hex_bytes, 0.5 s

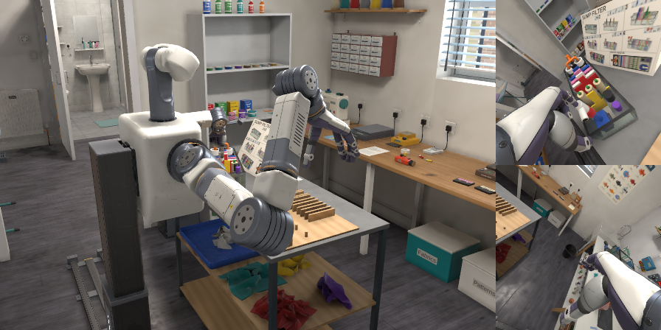R 188 344 1033, 0 100 0, 88 0 48, 96, tips 15 -12 123, 21 106 124, 4 106 125, -13 107 122, -28 104 102. L -129 634 2029, 1 100 2, 13 2 -99, 46, tips 15 -5 124, 14 -89 125, 7 -43 75, -10 -40 66, -21 -39 59. Base. Camera 869, 0 33 95, 100 1 0

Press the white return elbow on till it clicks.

8008008008008008000008008008008008008008008008008008008008008008007F87F78AD8137FF7FA892800800800815810801800800800800800800800800800800800800
